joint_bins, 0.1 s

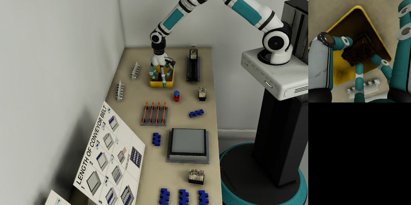R joints 40 47 92 0 41 -16, 506 -373 52, 0 0 -100, 91 -41 0, 50, tips 0 -35 146, 96 -31 142, 20 25 146, -19 26 146, -97 -31 141. Torso joints 764. Base. Camera 942 1064 1056, -20 -75 -62, -95 31 -6

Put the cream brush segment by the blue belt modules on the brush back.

128 121 130 128 133 128 99 128 128 128 131 127 125 128 128 128 128 128 128 125 127 126 128 128 128 128
